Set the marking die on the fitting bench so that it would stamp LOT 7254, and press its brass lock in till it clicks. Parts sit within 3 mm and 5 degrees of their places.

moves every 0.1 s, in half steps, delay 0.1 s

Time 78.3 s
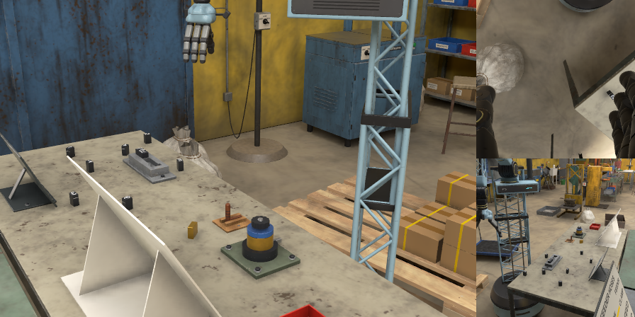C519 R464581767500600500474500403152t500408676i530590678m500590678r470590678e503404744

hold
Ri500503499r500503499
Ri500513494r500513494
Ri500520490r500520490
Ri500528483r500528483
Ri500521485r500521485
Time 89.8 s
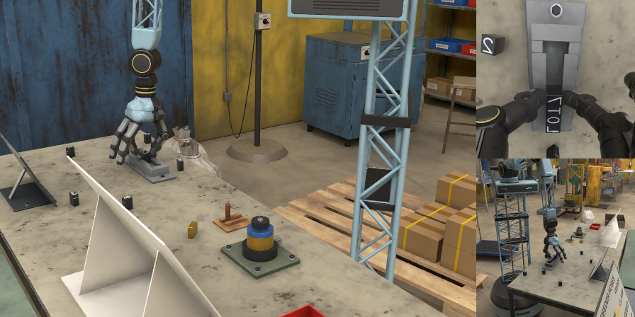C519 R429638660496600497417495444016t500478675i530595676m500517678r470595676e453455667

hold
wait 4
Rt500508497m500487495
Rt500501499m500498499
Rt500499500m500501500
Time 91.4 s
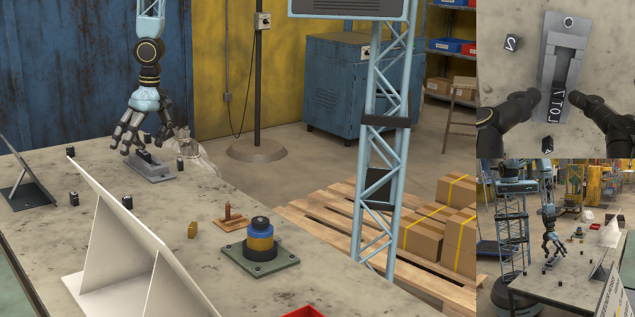C519 R433630659496600496429495430037t500468676i530608669m500528678r470608669e456447668

R537502497500430500500i500513490r500513490
R535504497500430500500i500510492r500510492
R535504499500430500500i500506495r500506495
R535506499500430500500
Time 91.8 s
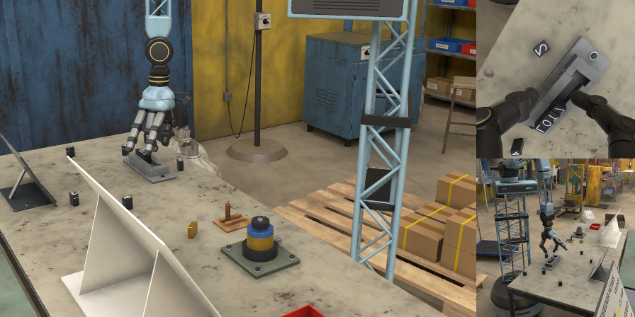C519 R441630658498600495471494405040t500467676i530622659m500530678r470622659e456445670

R535508497500430500500
R540512496500430498500
R544514496500434498500
R539520498500454500500
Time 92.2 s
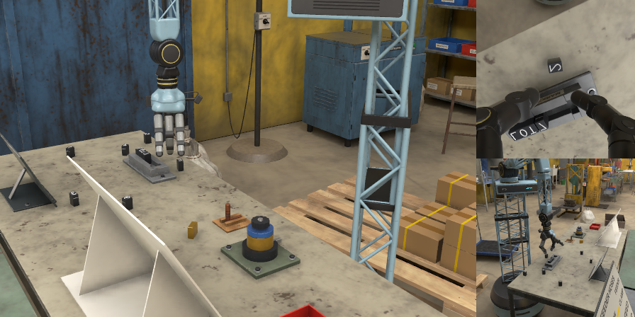C519 R448632658501600495520494402040t500467676i530624657m500530678r470624657e455447670

R533524498500476500500
R521518498500492500500
hold
hold
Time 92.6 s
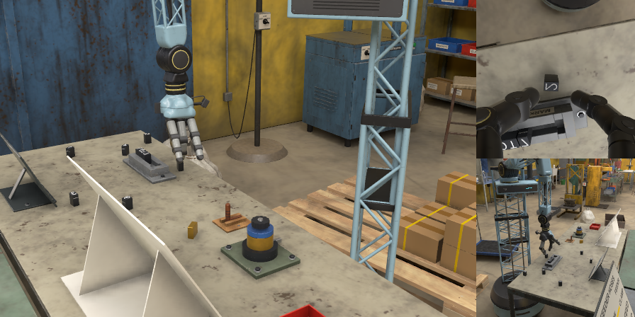C519 R454636657502600495537494407040t500467676i530624657m500530678r470624657e455450665

hold
R503510507t500503500m500497500
R504522511500504500500t500505500m500495500
R504532511
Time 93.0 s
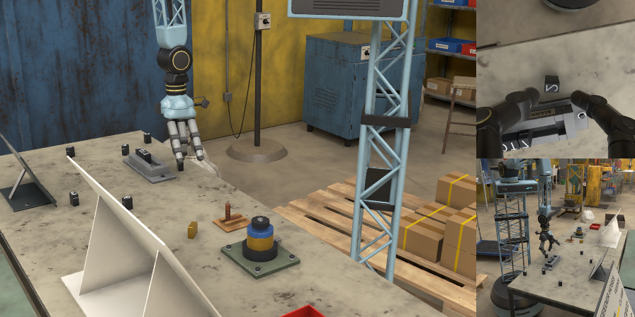C519 R454637658502600495536494407038t500468676i530624657m500529678r470624657e455451665

R501532504t500505500m500495500
R502524500t500505500m500495500
R500514500500500500500m500495500
Rt500504500m500495500
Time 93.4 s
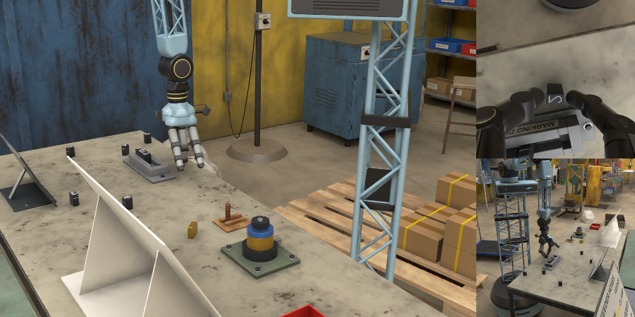C519 R455642659502600495535494406026t500474676i530624657m500523678r470624657e453457665

Rt500504500m500495500
Rt500504500m500495500
Rt500501500m500501500
Rt500504498i500498502m500493497r500498502
Rt500509497i500493506m500485494r500493506
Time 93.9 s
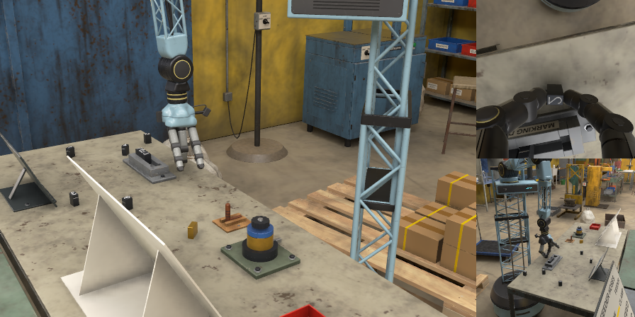C519 R455643659502600495535494406020t500477676i530624657m500520678r470624657e453457665

Rt500513495i500493506m500479491r500493506
Ri500492506m500481492r500492506
Rt500513495i500492506m500481492r500492506
R500484500500502500500i500492506r500492506
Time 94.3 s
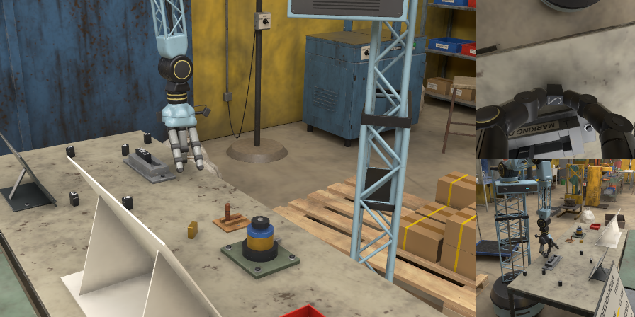C519 R455643659502600495535494406016t500478675i530617663m500518677r470617663e453458665

R496460499500508500500i500492505r500492505
R488444498500526500500i500492505r500492505
R478448496500548500500i500492505r500492505
R471460494500564500500i500492505r500492505
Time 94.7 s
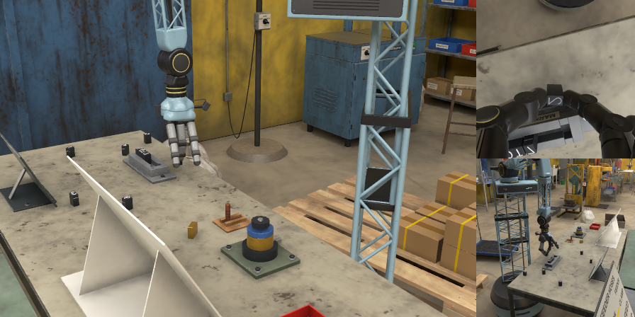C519 R454636659501600495528494404016t500478675i530607670m500518677r470607670e454451667

R467472491498568500500
R465480491498568500500
R465486493500570500500
R465488493500570500500
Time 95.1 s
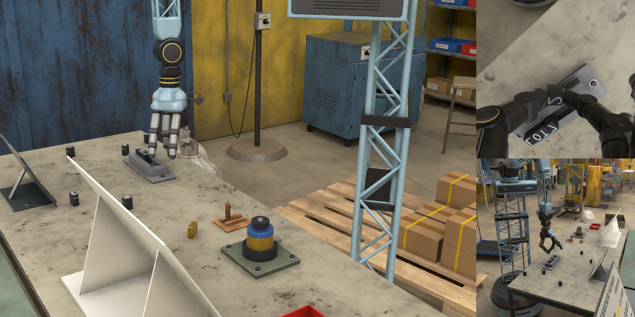C519 R447630657499600494482494402016t500478675i530600674m500518677r470600675e456445669

R463490491500568500500
R459494492500568500500
R453498493500568500500
R456510495500556500500
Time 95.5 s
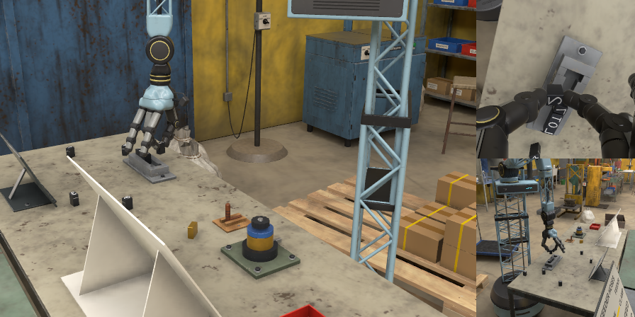C519 R439628656496600495437494422016t500478675i530600675m500518677r470600675e457444666

R465526499500534502500
R481530504500514502500
hold
R498502502
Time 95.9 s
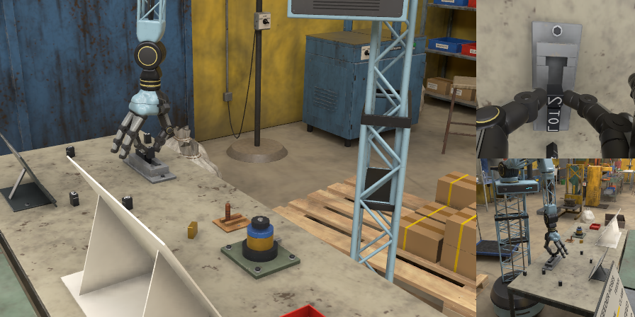C519 R432633655495600497418494443016t500478675i530600675m500518677r470600675e455449664

R502498498500500500500
R500500500
hold
hold
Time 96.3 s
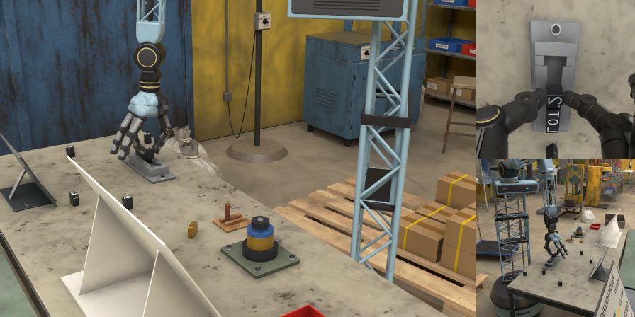C519 R432633655495600497418494443016t500478675i530600675m500518677r470600675e455449664

R500502502
R497506504
R497510505
R497512504
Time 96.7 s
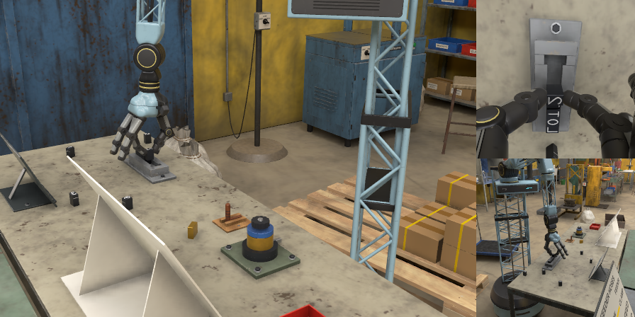C519 R432634656495600497418494443016t500478675i530600675m500518677r470600675e455450665

R500510502
R500510500
R500510502
R499512504
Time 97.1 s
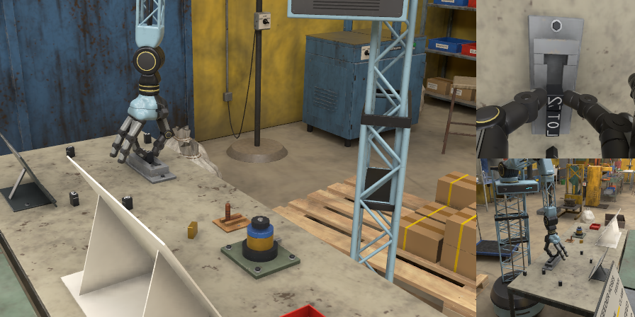C519 R431636656495600497418494443016t500478675i530600675m500518677r470600675e454452665

R499510504
R500506502
hold
hold
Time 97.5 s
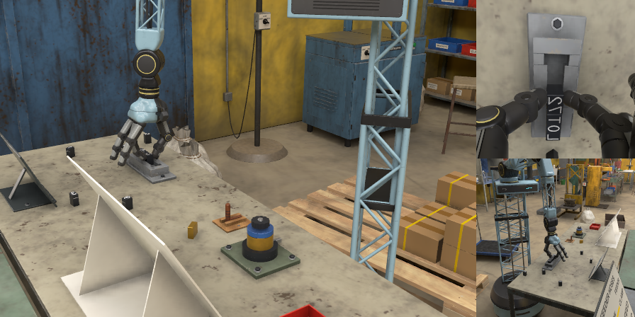C519 R431638657495600497418494443016t500478675i530600675m500518677r470600675e453454665

Rt500508497m500487495
R500502500t500502499m500497499
R500502500500502500500t500499500m500501500
R500500500
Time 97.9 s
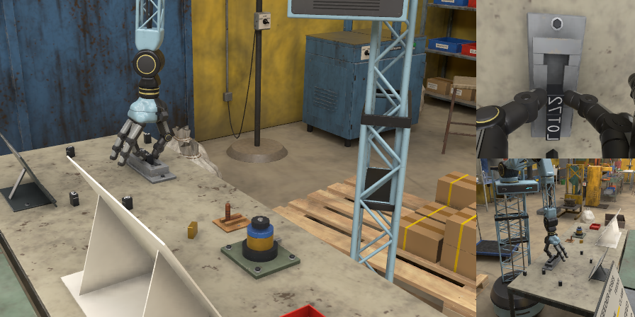C519 R431638657495600497418494443018t500478675i530600675m500519678r470600675e454454665

R500494500t500498500
R499484504m500500499
R497462516t500496500m500503499
R493448535t500491500i500510494m500509500r500510494
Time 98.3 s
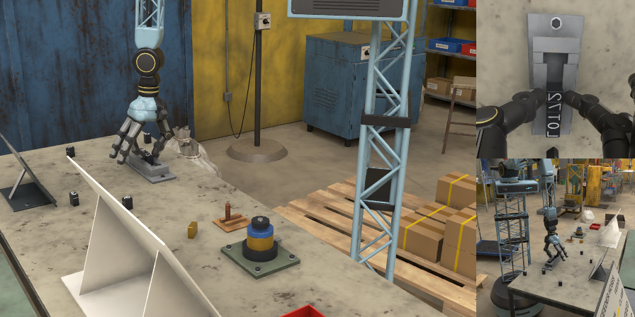C519 R431636657495600497417494444021t500476675i530600675m500520677r470600675e454453665

R485456576t500491501i500515491m500510501r500515491
R477480616t500494501i500519487r500515490
R470500639i500512491r500512491
R469508643i500509492
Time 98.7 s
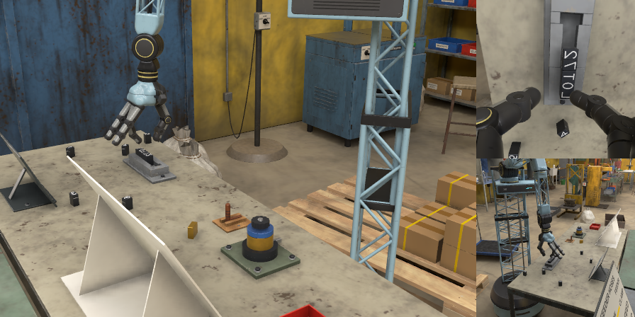C519 R427629674495600497417494444038t500468676i530616664m500530678r470614666e455446677

R472510639500502498500i500509492
R472510639e506520605
R470512639i500508493r500506495e509522600
R471514633i500505496e511526596
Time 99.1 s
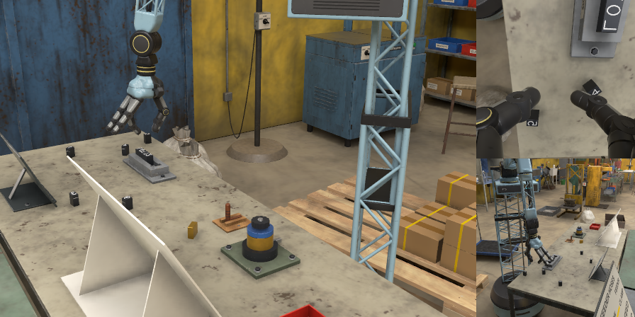C519 R421631702496600497417495444039t500468676i530621660m500530678r470616665e455449701

R479520604e509530575
R486522569i500500499r500505496
R494518529r500505496
Rr500505496
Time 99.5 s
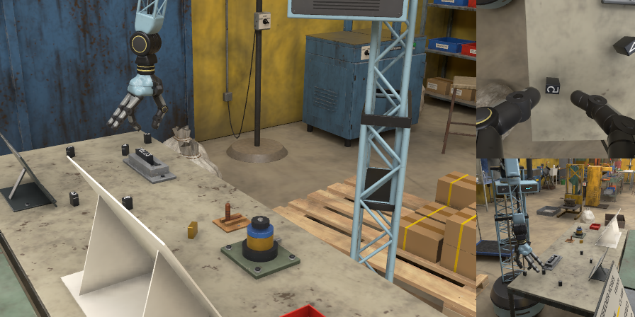C519 R418635721496600496417495445039t500468676i530624657m500530678r470620661e457455717

Rr500504496
Ri500501500
Ri500500501r500503497
R502506500500504500500t500504500i500500501m500497500r500503497
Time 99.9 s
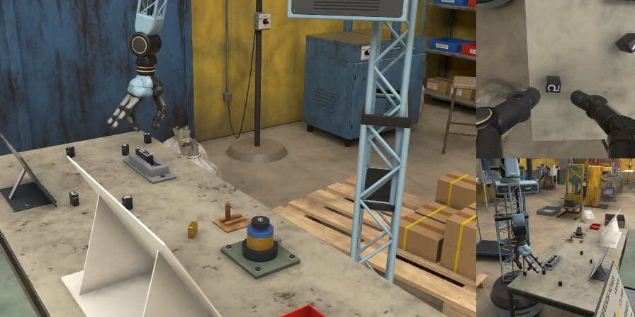C519 R418635721496600497417495445039t500468676i530626656m500530678r470621660e457456717

R504516499500510500500t500505500m500495500
R506528499500512500500t500505500
R504534499t500505500m500495500
R502530498t500505500m500495500
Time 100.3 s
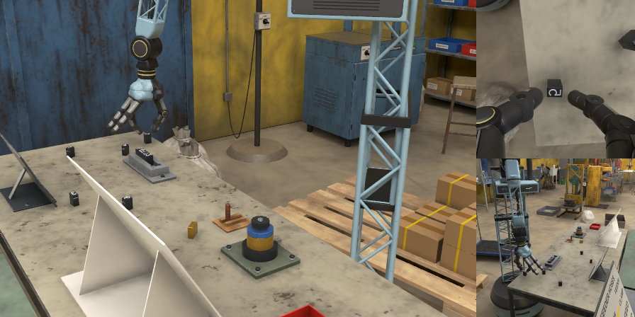C519 R418639721496600497414495450030t500472676i530623658m500526678r470621660e456459717

R500518498t500505500m500495500
R500508500t500505500m500495500
Rt500505500m500495500
Rt500502500m500499500
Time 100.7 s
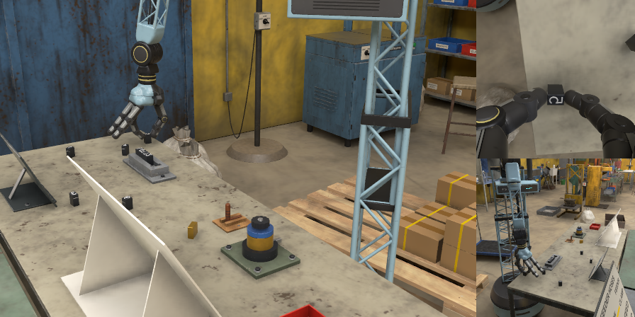C519 R418643721496600497414495450020t500477676i530623659m500521678r470621661e456463717

R500500500t500504498i500500499m500493497r500503497
Rt500509496i500497503m500485494r500499501
Rt500513494i500493505m500479491r500495504
Ri500492506r500493505
Ri500492506m500480492r500492506
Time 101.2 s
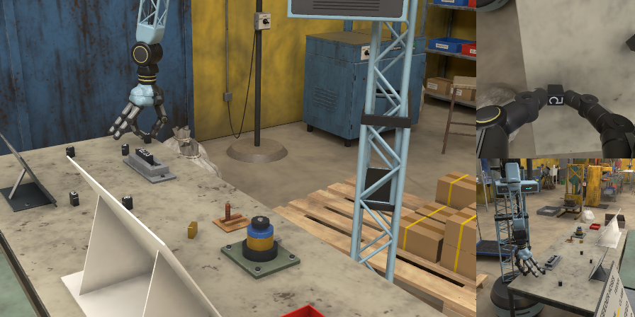C519 R418643721496600497414495450017t500479675i530618662m500519678r470618663e456463717

Rt500512496i500492505r500492505
R500494500i500492505r500492505
R502468498i500492505r500493504
R505438493i500492505r500493504
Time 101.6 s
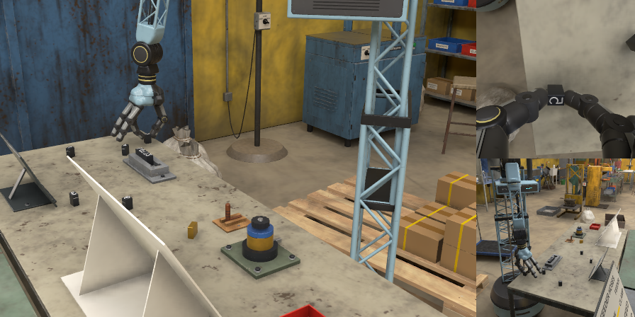C519 R418643721496600497414495450016t500479675i530608670m500519677r470608670e456463717

R522416470500498500500i500493504r500493504
R544418442
R562444413500498500500r500496502
R574476396500496500500i500498501r500497501
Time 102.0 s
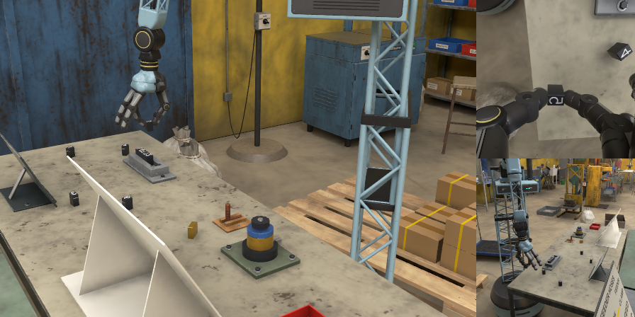C519 R423628716495600497414494449016t500479675i530600674m500519677r470600674e459448713

R572496386498496500500
R562500382498496500500i500498501r500497501
R543500376
R522500370498496498500
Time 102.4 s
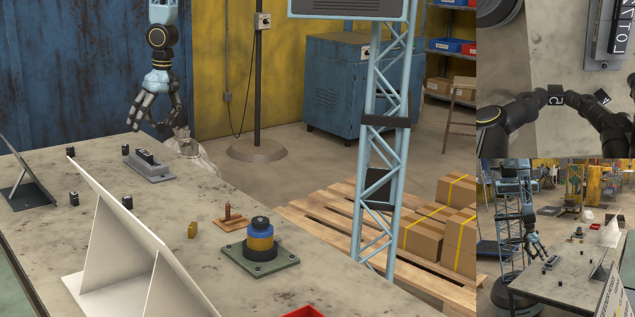C519 R436625694494600496415493447016t500479675i530598675m500519677r470597675e458441700

R498500367
R485500369498496500500
R481504372
R482512384500496500500
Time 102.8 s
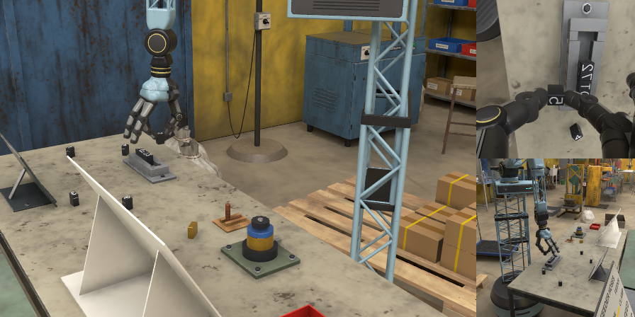C519 R438626667495600495416493445016t500479675i530598676m500519677r470596676e457441677

R485532430500498500500
R490544480
R494534509
hold
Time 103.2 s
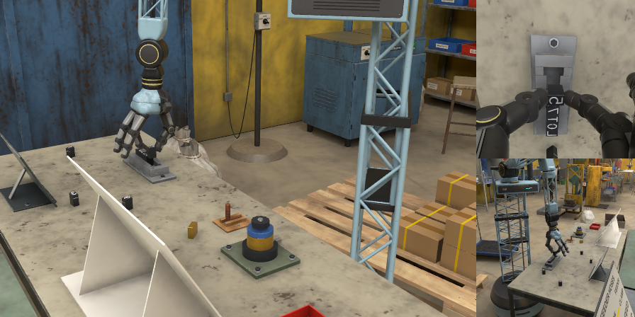C519 R435631651495600496417494444016t500479675i530598676m500519677r470596676e456447662

hold
hold
hold
R500502502
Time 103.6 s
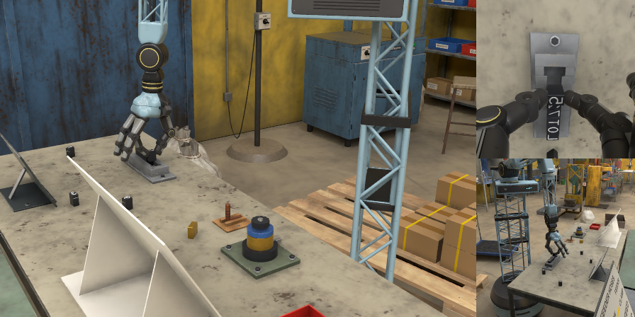C519 R434633652495600495417493444016t500479675i530598676m500519677r470596676e455449664

R500506502
R498510502
R498510502
R500510502
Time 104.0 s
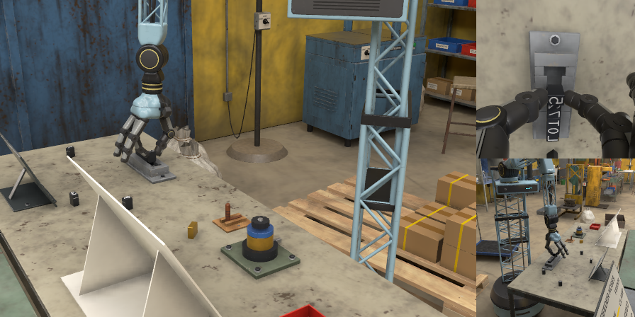C519 R434634652495600495417493444016t500479675i530598676m500519677r470596676e455450664

R502510502
R500514502
R500498500
R498496498i500499500m500483494r500499500
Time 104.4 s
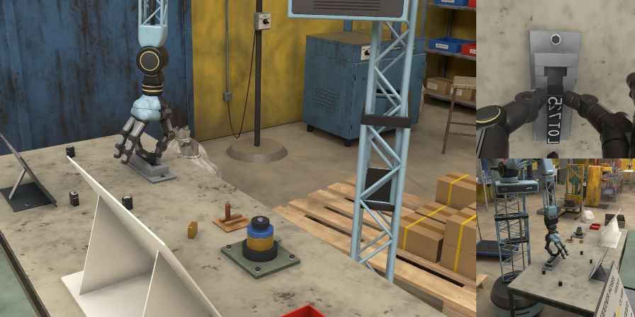C519 R434635653495600495417493444016t500478676i530598676m500518676r470596676e454452664

hold
hold
Ri500498501m500482493
hold
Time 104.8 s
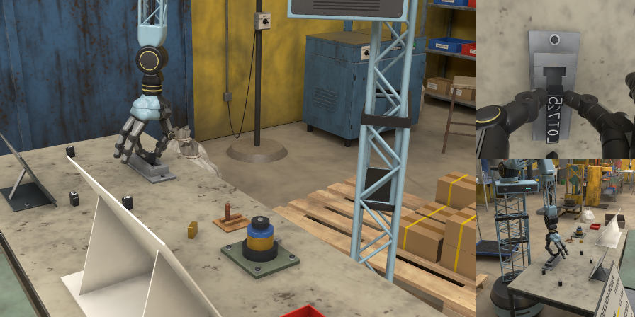C519 R434635652495600495417493444016t500479676i530596676m500518677r470594676e455451664

hold
R502494500
R502490500
R500490500
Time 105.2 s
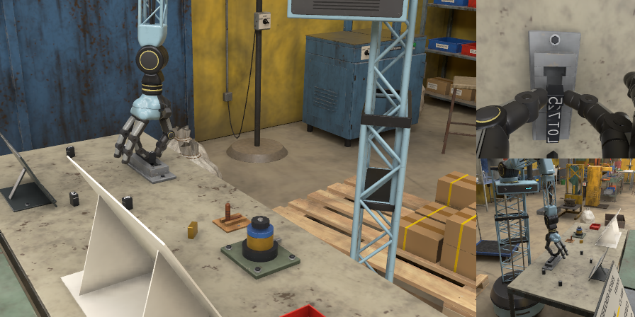C519 R434634653495600495417493444016t500479676i530595677m500518677r470594676e455451664

hold
hold
hold
R500502502501500496500
R497506504504498489500
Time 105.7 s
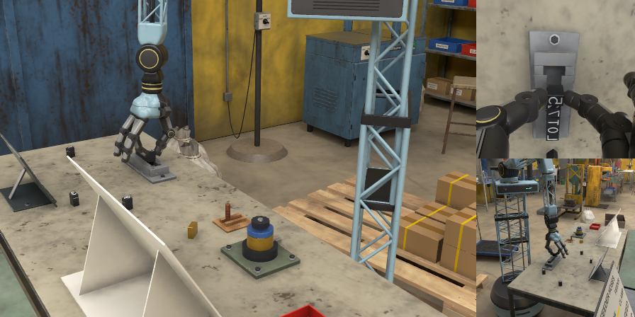C519 R434633652495600495417493444016t500479676i530595677m500518677r470594676e455450664

R495508503504498489500
R496510501
R500510502
R499510504
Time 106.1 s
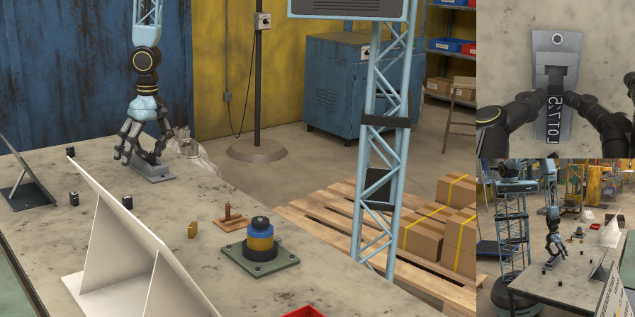C519 R434635653501600497418499443016t500479676i530594677m500518677r470594676e455452661

R498510502
R498512502
R499510504
hold
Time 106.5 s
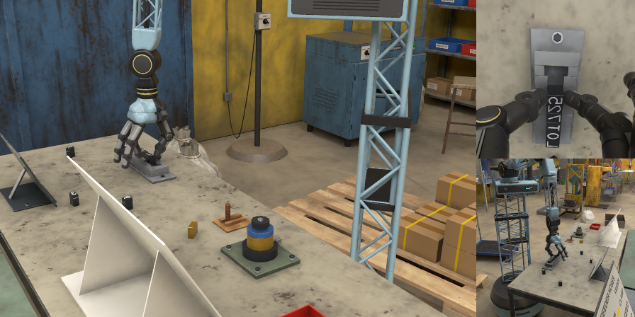C519 R433638653501600497418499443016t500479676i530594677m500518677r470594676e454454661

hold
Rt500510496m500485495
R498502502t500504498m500494498
Rt500499500m500500499
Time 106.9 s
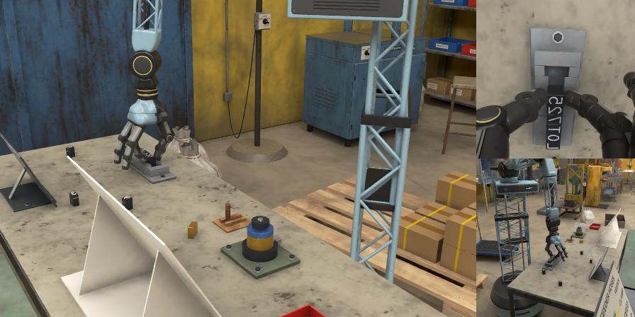C519 R433638653501600497418499443016t500479675i530594677m500519677r470594676e454455661

R500500502m500501500
R500494502t500499500
R499484504500502500500t500498500
R495464507500508500500t500497500i500502499m500502499r500502499
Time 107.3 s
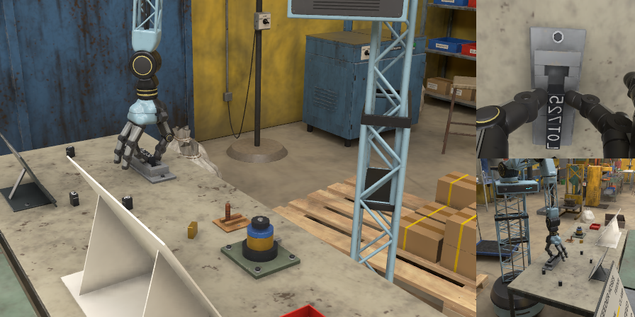C519 R433638654501600497417499443020t500478675i530594677m500521678r470594676e454455661

R489450516500516500500t500493500i500510495m500506500r500510495
R478456530500538500500t500491500i500517491m500509500r500520489
R471474541500558500500i500522486r500520488
R467488544500570500500i500518487r500518488
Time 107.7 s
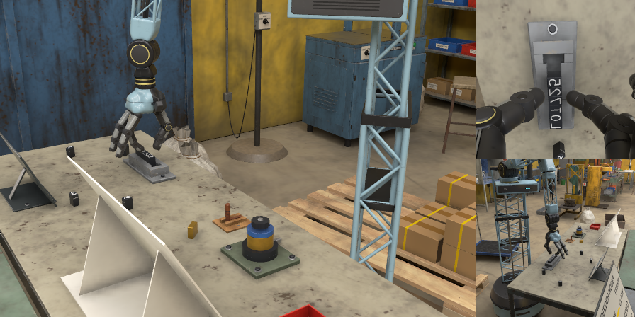C519 R431630657500600497411499455031t500472676i530604672m500526678r470604671e456447663

R468494538500572502500i500512491r500511492
R473498535502574502500i500507494r500507494
R475502536502572500500i500504496r500504497
R475502532502572500500
